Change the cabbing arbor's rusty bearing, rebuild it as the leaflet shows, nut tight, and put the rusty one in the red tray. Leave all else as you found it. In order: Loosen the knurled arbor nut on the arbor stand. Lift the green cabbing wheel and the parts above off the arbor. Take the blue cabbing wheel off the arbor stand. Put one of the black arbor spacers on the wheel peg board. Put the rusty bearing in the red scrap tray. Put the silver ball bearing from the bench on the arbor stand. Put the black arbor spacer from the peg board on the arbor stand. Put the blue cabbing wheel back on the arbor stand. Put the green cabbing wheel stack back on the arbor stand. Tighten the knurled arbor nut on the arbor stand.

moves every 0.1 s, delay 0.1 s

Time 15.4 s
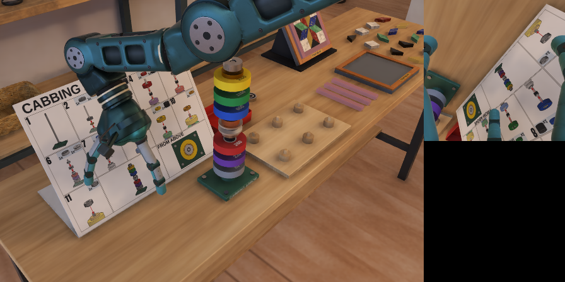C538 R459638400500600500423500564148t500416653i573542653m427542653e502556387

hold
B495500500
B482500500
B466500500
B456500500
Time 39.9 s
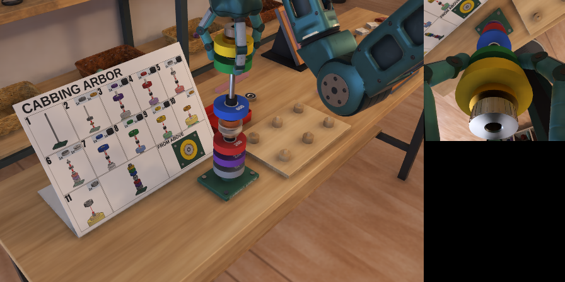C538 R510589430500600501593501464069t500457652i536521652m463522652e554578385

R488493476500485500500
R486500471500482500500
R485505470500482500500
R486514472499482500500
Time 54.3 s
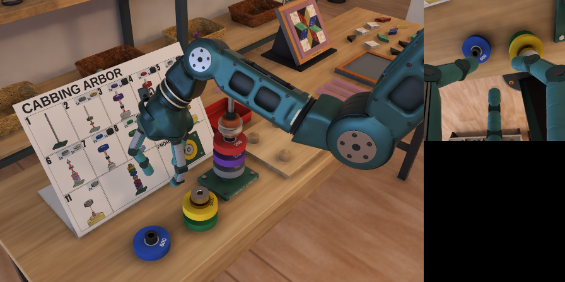C538 R478629395495600495600505501050t500468652i529517652m471517653e554586363

R522455525494507503500t500505500i494497499m506496499
R521455525494507503500t500499501i501501501m499501501
R521454526495507504500t500503499i496498499m504498499
R521455526495507504500t500499501i501501501m499501501
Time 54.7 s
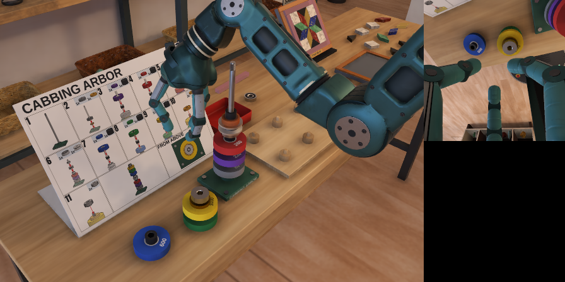C538 R487611404488599488599510490040t500472652i524514651m476514652e555585370

R522455526494507503500
R523457526494507503500
R525461529494508504500
R529473533493509505500
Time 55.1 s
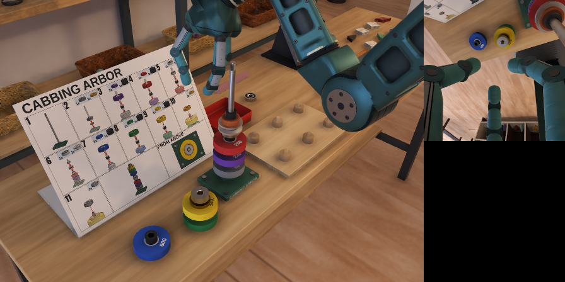C538 R496592415481597482597515479041t500471653i525514652m475514652e555581380

R532484537492510505500
R530495534492510505500
R524503527494508504500
R514514516497505502500
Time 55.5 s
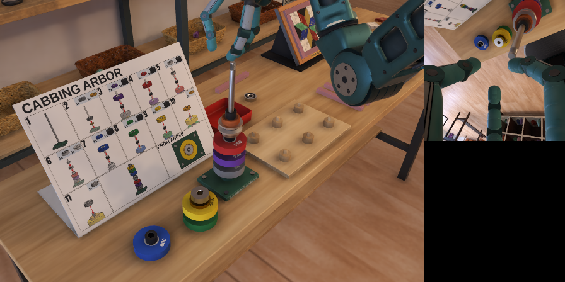C538 R508584428471593476592519465042t500471653i525514652m475514652e561578390

R506526507499502501500
R501540501
R500550499
R500555499
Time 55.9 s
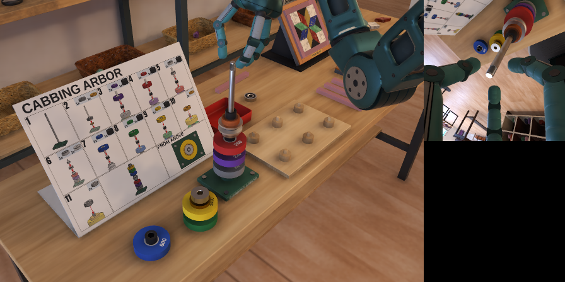C538 R512594433468591474589521460042t500471653i525514652m475514652e566580388

R501554500
R501546500
R500535500
R500524500
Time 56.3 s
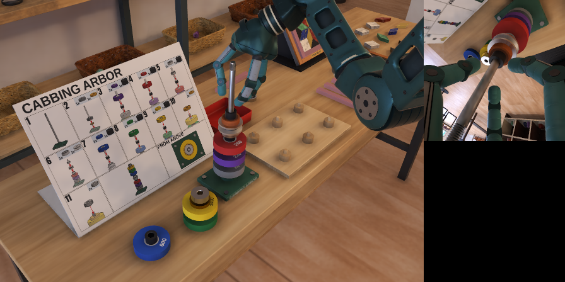C538 R512615432468591474589520460042t500471653i525514652m475514652e568584381

R500516500
R500508500
R500503500
hold
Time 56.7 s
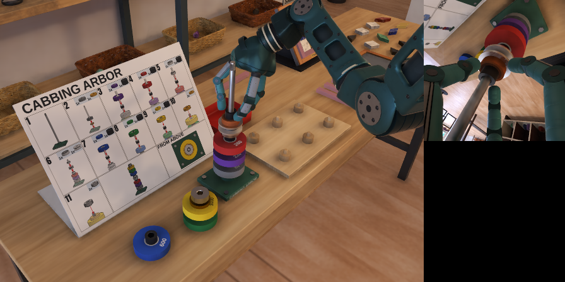C538 R512623432468591474589520460042t500471653i525514652m475514652e569585379

hold
Rt500506500i496497500m505497500
Rt500512500i491495500m510494500
Rt500502499i498499499m502499499
Rt500506497i493496497m507496497
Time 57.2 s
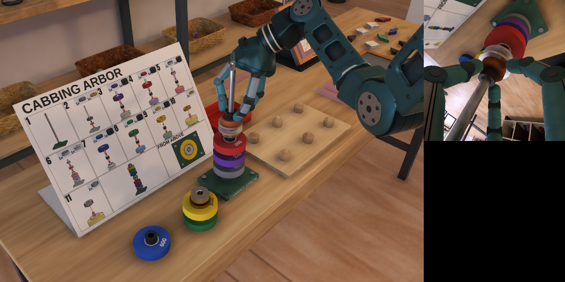C538 R512623432468591474589521460032t500476653i522512652m479512653e569585379

Rt500508496i490494496m510494495
Rt500509497i489494496m511494496
R500496500
R500490500i497498499
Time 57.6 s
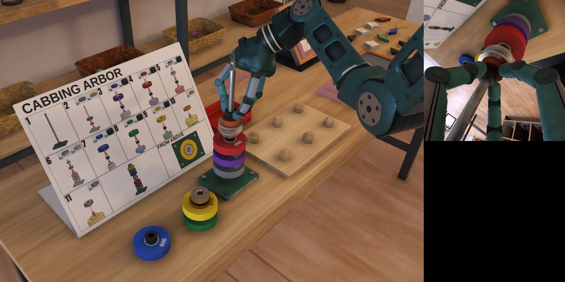C538 R512623432468591475589520460020t500480651i513507649m482510651e569585379

R500480500
R500468500t500506498i499500500m507496497
R500457501
R500449501
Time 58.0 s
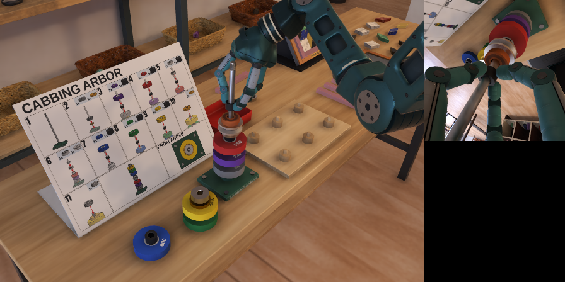C538 R512615432468591475589521460018t500479652i510506648m483510652e569584380

R500447500t500507497i499500499m509495495
R500449500
R502458503499501499500
R506472506500503499500m508495496
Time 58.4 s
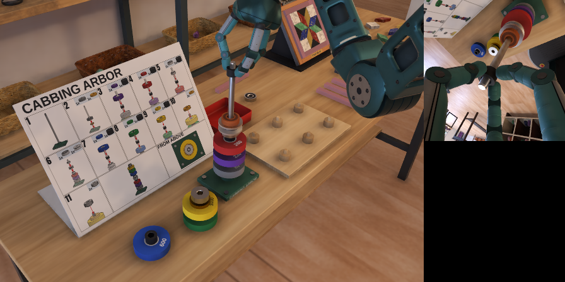C538 R512595432468591475589521460018t500479652i510506648m483510651e566580387

R514486512501507497500
R522498518501512496500
R524510521501514495500
R522525519502512496500
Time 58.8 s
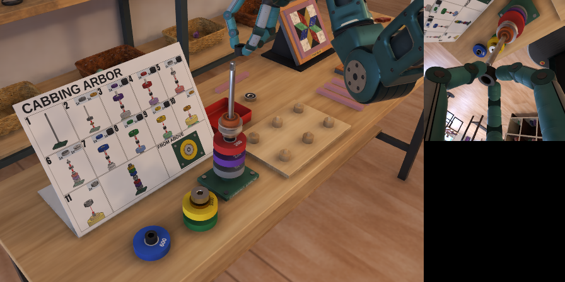C538 R518587437469593479586518452017t500479652i509505647m483510651e567578391

R518538516502510496500
R516547514502509497500
R515551513501509497500
R515552513501509497500
